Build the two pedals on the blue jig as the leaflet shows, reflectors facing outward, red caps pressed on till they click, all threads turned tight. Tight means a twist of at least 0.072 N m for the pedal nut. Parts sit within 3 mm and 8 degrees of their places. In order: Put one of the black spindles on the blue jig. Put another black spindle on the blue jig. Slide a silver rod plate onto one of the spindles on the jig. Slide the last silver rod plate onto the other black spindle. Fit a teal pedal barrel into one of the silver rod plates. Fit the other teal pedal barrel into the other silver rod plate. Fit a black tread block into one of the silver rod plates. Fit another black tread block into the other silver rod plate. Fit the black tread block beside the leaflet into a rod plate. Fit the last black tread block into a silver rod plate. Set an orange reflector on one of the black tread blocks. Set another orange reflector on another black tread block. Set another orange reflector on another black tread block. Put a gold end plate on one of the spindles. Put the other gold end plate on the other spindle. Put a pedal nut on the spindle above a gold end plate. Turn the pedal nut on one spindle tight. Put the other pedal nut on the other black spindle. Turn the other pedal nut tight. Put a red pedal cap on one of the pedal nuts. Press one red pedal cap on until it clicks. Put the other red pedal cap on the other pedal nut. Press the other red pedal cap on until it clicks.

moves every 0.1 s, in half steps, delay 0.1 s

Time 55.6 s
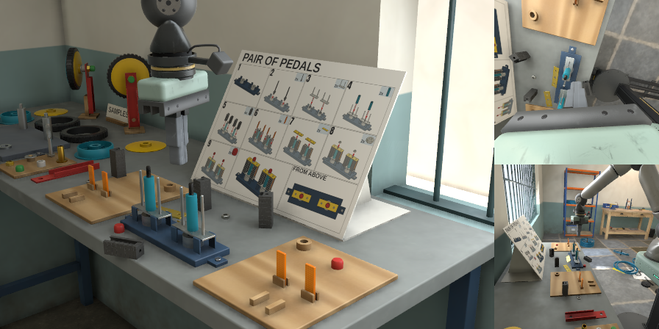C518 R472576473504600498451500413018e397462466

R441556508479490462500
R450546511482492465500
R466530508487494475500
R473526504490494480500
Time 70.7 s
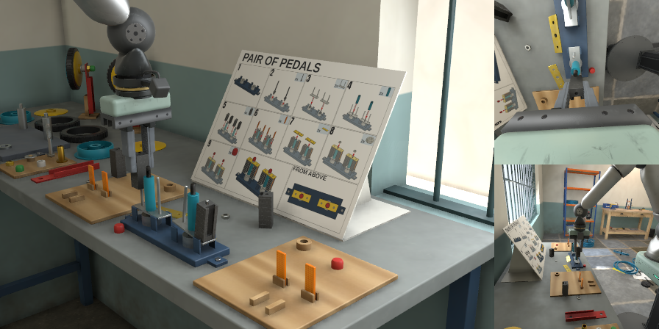C518 R453590506500600500426499433024e396466483

R500534500
R500520500
R500512500
hold
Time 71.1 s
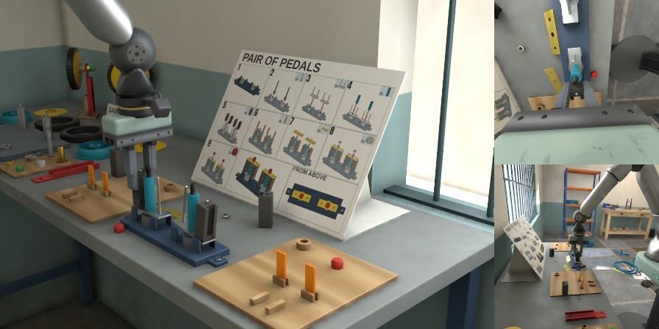C518 R453596506500600500426500433024e398468485

R500502500
hold
hold
R500500500500500500510
hold
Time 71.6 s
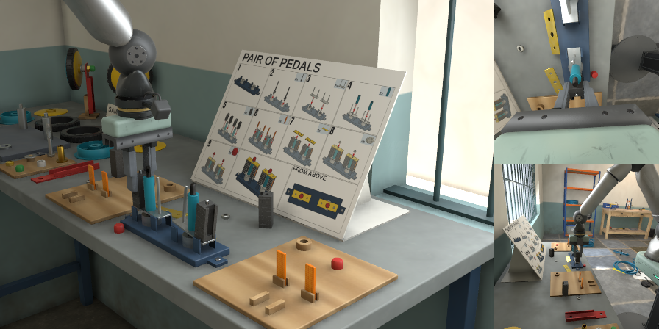C518 R453596506500600500426500433025e398468485

hold
hold
R500490500
R500470500
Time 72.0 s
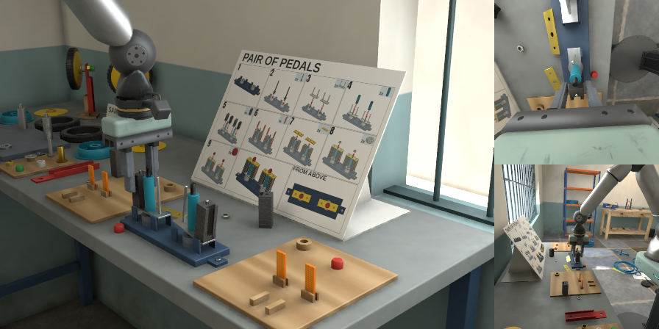C518 R453595506500600500426500433034e398468484

R502448501500498500500
R506432500500494500500
R524434497500488500500
R549450497500482500500
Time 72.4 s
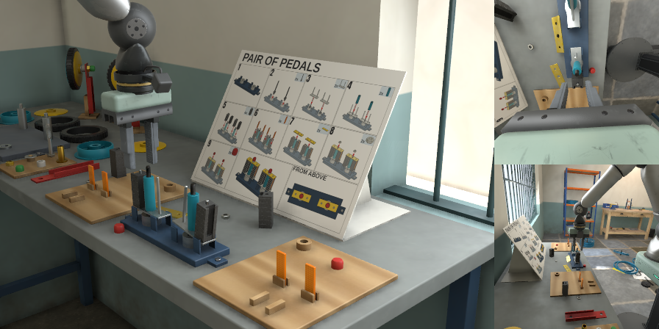C518 R456582506500600500429500429034e392463481

R575476497500474500500e540520488
R598500496500466500500
R612518492500462500500
R611530494500458500500
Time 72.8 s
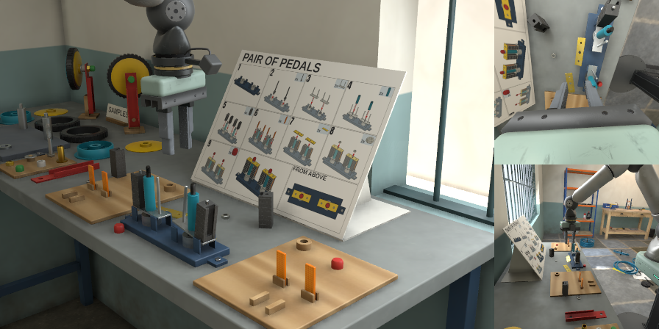C518 R476580505500600500448500414034e405471479

R607536494501458498500
R604542496501460498500
R592542496500466500500
R575540495500476500500
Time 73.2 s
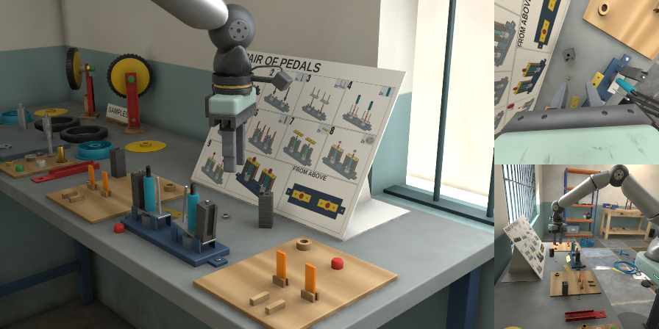C518 R499589504499600500476500403034e423488479

R556532497501484498500
R535524501501490498500
R517514499501494498500
R506506500
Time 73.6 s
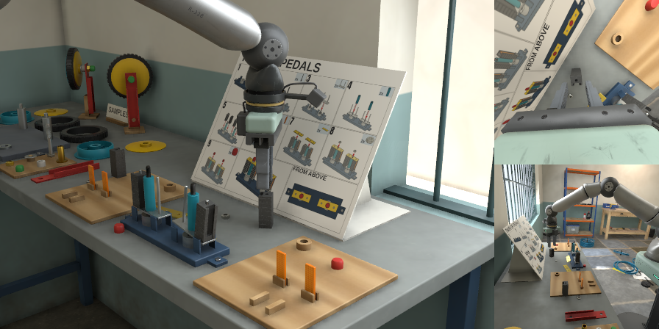C518 R508594504500600500485500401034e429498479

hold
hold
hold
R500514500500500500508
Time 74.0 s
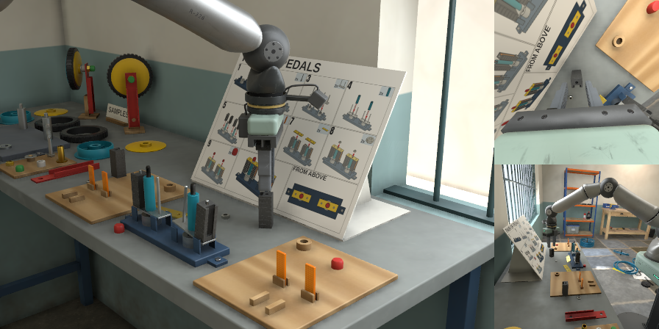C518 R508594504500600500486500401034e429498479

R500528500
R500538500500502500500
R499538502
R499532502
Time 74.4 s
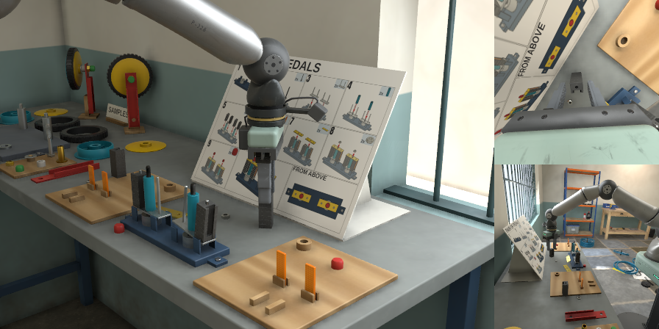C518 R508602504500600500485500401042e431501479

R500522500
hold
hold
R500500500
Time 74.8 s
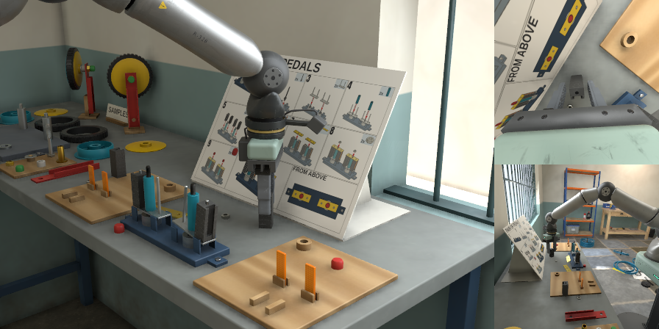C518 R508605504500600500485500401042e432503480

hold
R500500500500500500460
R500500500500500500460
R500500500500500500472
hold
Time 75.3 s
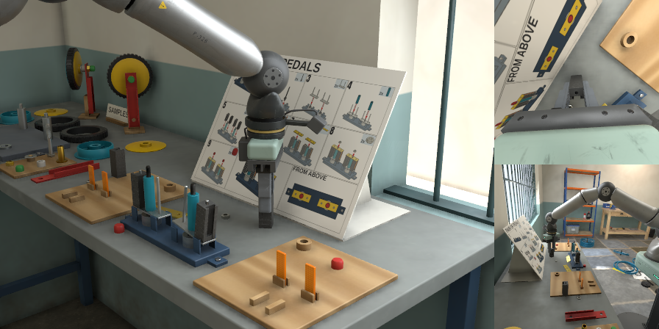C518 R508605504500600500485500401024e432503480

R500496500
R496478499500502500500
R487456494500508500500
R466434481500522500500
R443420467500534500500
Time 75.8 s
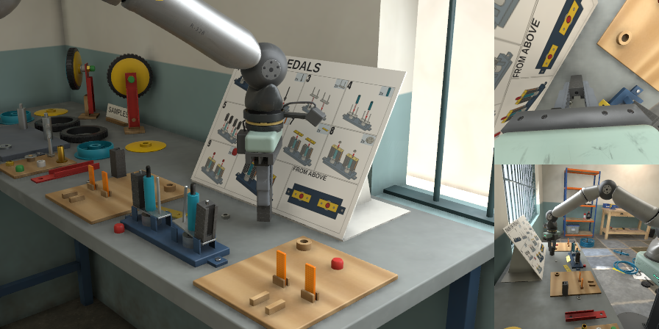C518 R505598503500600500480500402024e427494479

R427416458499544502500
R420420455499552502500
R417430452499552502500
R417442452499546502500
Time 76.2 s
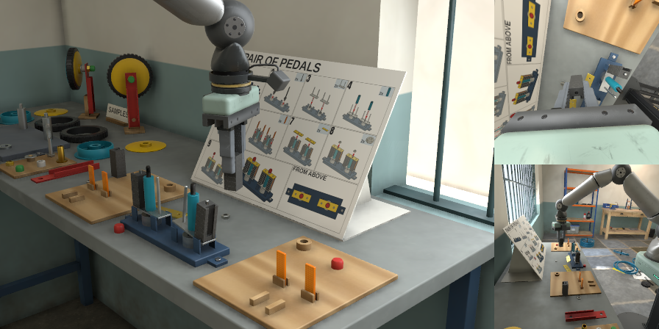C518 R489580493501600500447501415024e410474475

R427466458499536502500
R441488468499526502500
R462510480500516500500
R485520489500510500500
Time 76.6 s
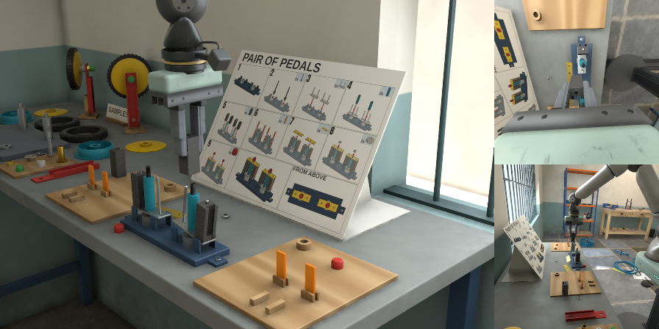C518 R474574485500600500428500431024e400465472

R497516497
hold
hold
hold
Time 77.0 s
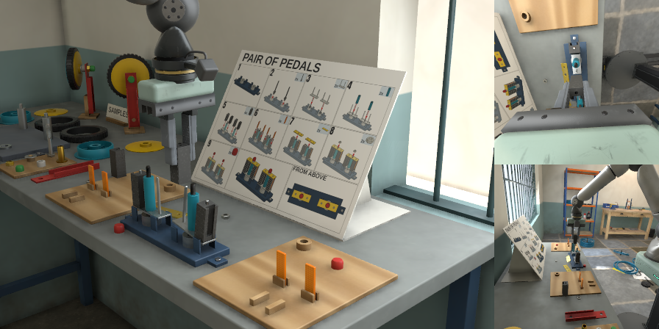C518 R473577484500600500426500433024e400466472

R501502498
R501506498
R501508498
R500510500
R500510500
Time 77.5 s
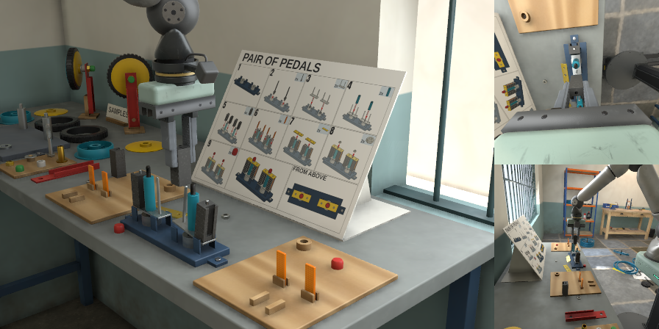C518 R473578484500600500426500433024e401466472

R501514498
R500500500
R501500496
hold
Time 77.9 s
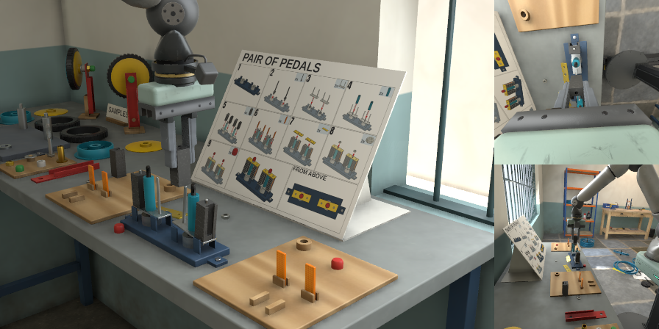C518 R473578484500600500426500433024e401466472

hold
hold
hold
R500498500
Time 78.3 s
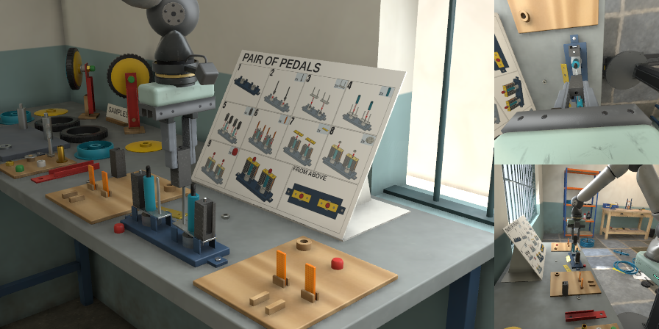C518 R473578484500600500426500433024e401466472

R501494498
R501490498
R500492500
hold
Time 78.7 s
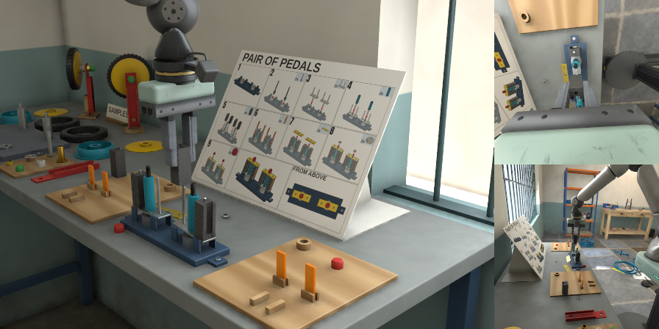C518 R474577484500600500426500433024e400466472

hold
hold
R503500499
R504502495
R504502493
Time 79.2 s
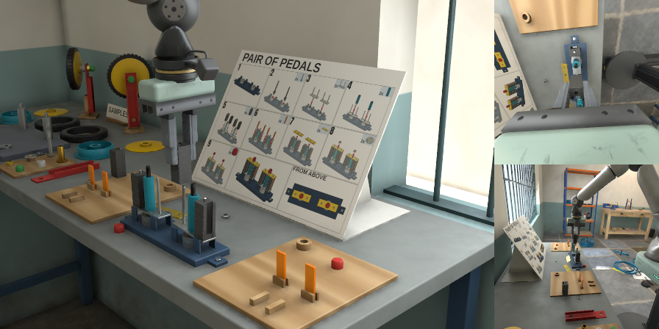C518 R474577483500600500426500433024e401466472

R504504495
R503506499
R500508500
R499508502
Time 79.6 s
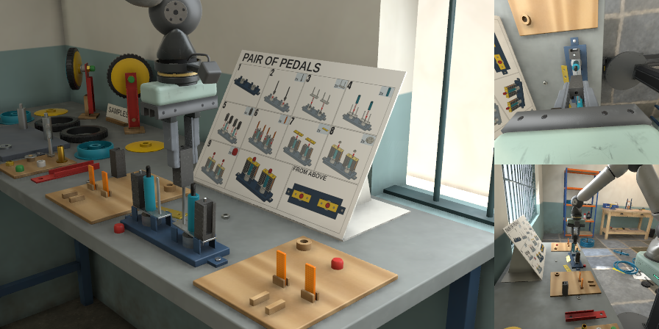C518 R475578483500600500426500433024e402466472

R499508502
R500506500
hold
R500502500
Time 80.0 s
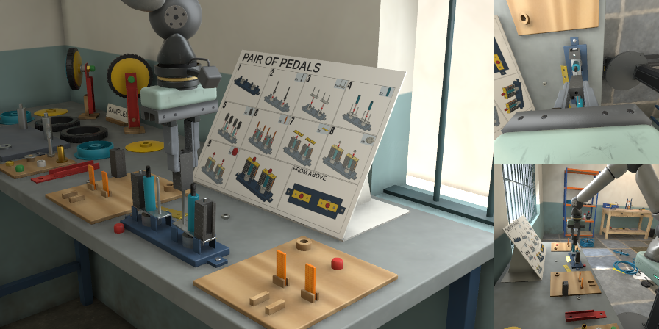C518 R474579483500600500426500433024e402467472

hold
hold
R497502503
R494506504
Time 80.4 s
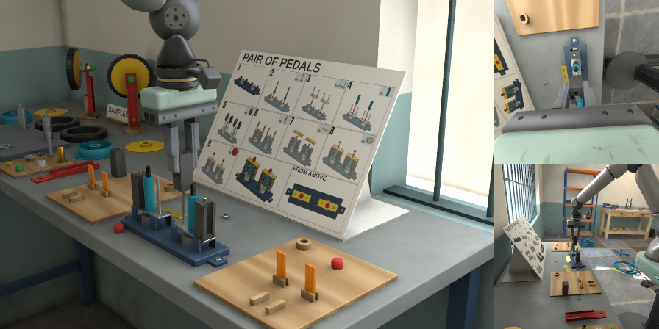C518 R474580483500600500426500433024e402467472

R494510504
R495512503
R497514503
R499516502
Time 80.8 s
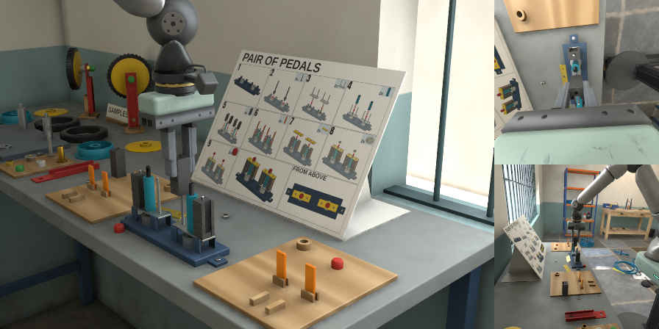C518 R473582484500600500426500433024e403468473

R500528500
R500540500
R500546500
R500544500
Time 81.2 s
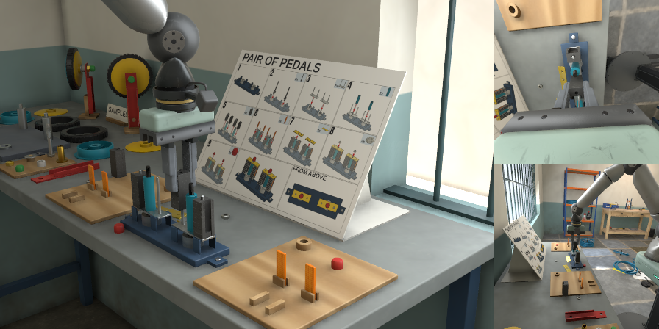C518 R473590484500600500426500433024e407471474

R500532500
R500518500
R500508500
hold
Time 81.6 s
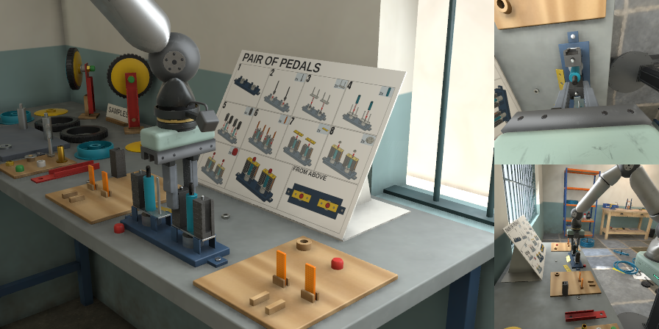C518 R473596484500600500426500433024e409473475

hold
hold
R500500500500498500510
hold
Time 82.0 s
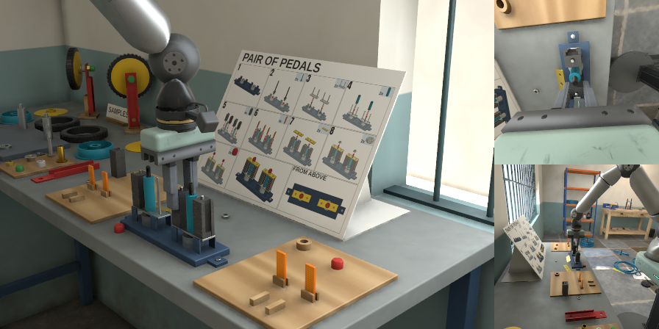C518 R473595484500600500426500433034e409473475

hold
hold
R500488500
R500468500
R499454502
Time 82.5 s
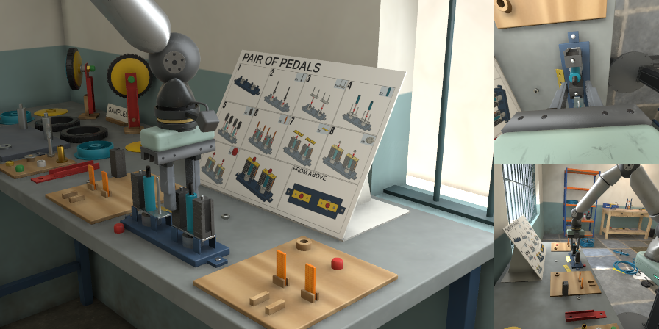C518 R473593484500600500426500433034e408471474

R496448505500496500500
R489452522500488500500
R474462548500478500500
R461476576500468500500
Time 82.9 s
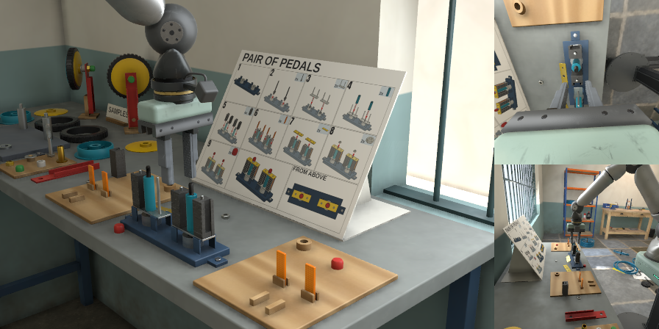C518 R471583488500600500431501428034e401467475

R454484592500458500500
R449492599500448500500
R446500602500444500500
R448504603500442500500
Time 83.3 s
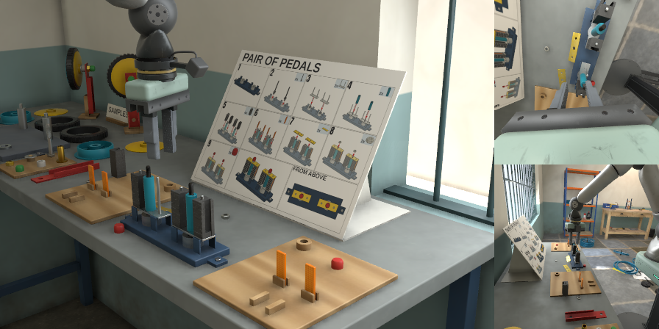C518 R460580508500600500460501408034e395465480

R449508601500440500500
R449510601499438502500
R449512601499438502500
R449514601500438500500
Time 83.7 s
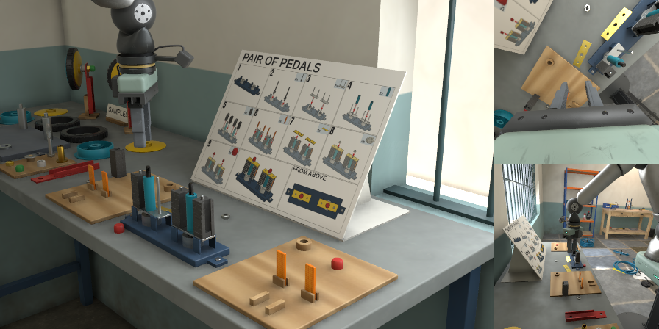C518 R449582531500600500506500400034e394467487

R447516601500440500500
R449520599500446500500e509524538
R451524595500452500500
R456524585502458501500
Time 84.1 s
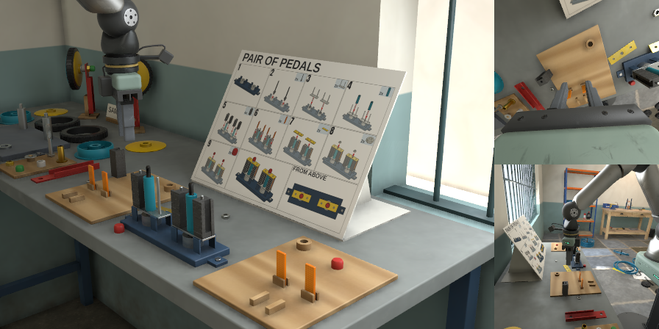C518 R437586553500600499549499413034e395472497

R463526570502468501500
R476524549500480500500
R486522531500488500500
R493516515503492499500
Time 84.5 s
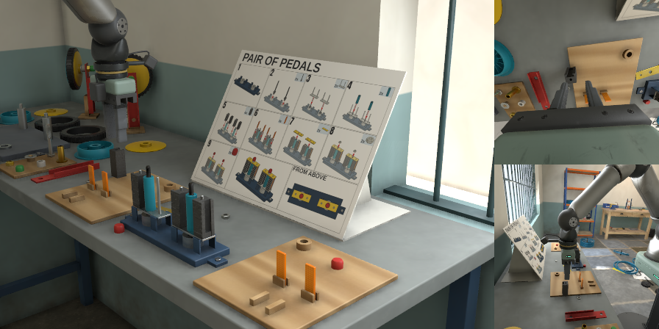C518 R429591567500600499567500425034e396478504

hold
R498500499500500500500
R500500500
hold
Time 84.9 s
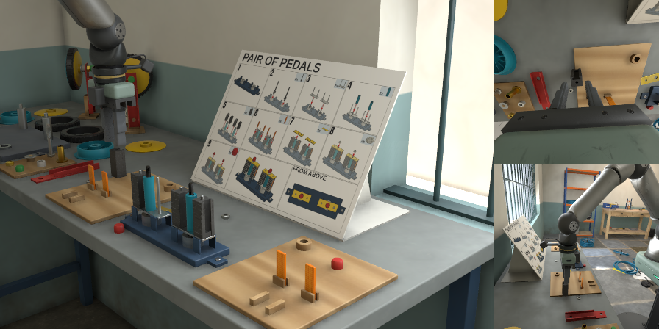C518 R429593568500600500568500427034e396478505

R500508500500500500508
R500520500
R500532500
R500540500
